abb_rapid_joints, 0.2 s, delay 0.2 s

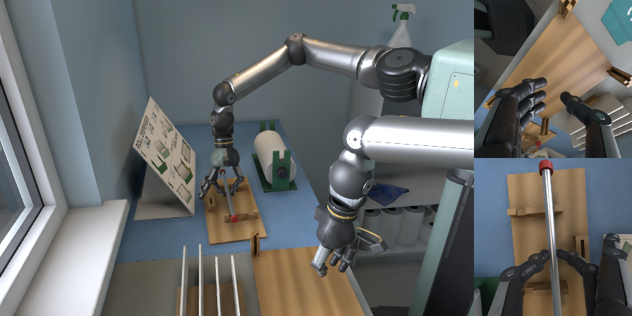R joints 61 98 -82 91 -60 20 119, 371 -593 63, 18 27 -95, 84 -54 0, 8, tips 0 -14 144, 23 87 141, 0 12 146, -23 86 141. L joints 101 -5 -103 84 -71 12 4, 471 -137 145, 0 -10 -99, 100 4 -1, 22, tips 0 21 145, 23 -19 146, 0 -19 147, -23 -19 147. Torso joints 717. Base. Camera 990 179 732, -57 -66 -48, -75 66 -3
T_ROB_R: MoveAbsJ [61.1,97.7,-82.4,91.1,-59.5,19.8,118.6], vmax, fine, tool0;
T_ROB_R: g_MoveTo 7.9;
T_ROB_R: Set_thumb [0.0,-13.7,144.1];
T_ROB_R: Set_index [23.0,86.9,141.4];
T_ROB_R: Set_middle [0.0,11.9,145.7];
T_ROB_R: Set_ring [-23.0,86.3,141.4];
T_ROB_L: MoveAbsJ [100.8,-5.5,-102.9,84.3,-71.0,12.0,3.6], vmax, fine, tool0;
T_ROB_L: g_MoveTo 22.4;
T_ROB_L: Set_thumb [0.0,20.9,144.7];
T_ROB_L: Set_index [23.0,-18.7,146.4];
T_ROB_L: Set_middle [0.0,-19.2,146.9];
T_ROB_L: Set_ring [-23.0,-18.6,146.6];
Set_torso [716.5];
Set_base [0.0,0.0,0.0];

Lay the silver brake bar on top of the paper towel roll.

T_ROB_R: MoveAbsJ [65.4,106.4,-79.4,93.7,-67.2,24.2,113.9], vmax, fine, tool0;
T_ROB_R: g_MoveTo 0.0;
T_ROB_R: Set_thumb [0.0,-0.7,138.1];
T_ROB_R: Set_index [23.0,89.5,139.5];
T_ROB_R: Set_middle [0.0,-7.1,136.7];
T_ROB_R: Set_ring [-23.0,79.8,144.0];
T_ROB_L: MoveAbsJ [100.8,-5.5,-102.9,84.4,-71.0,12.0,3.6], vmax, fine, tool0;
T_ROB_L: g_MoveTo 22.6;
T_ROB_L: Set_thumb [0.0,20.2,144.6];
T_ROB_L: Set_index [23.0,-18.6,146.3];
T_ROB_L: Set_middle [0.0,-19.0,146.8];
T_ROB_L: Set_ring [-23.0,-18.9,146.6];
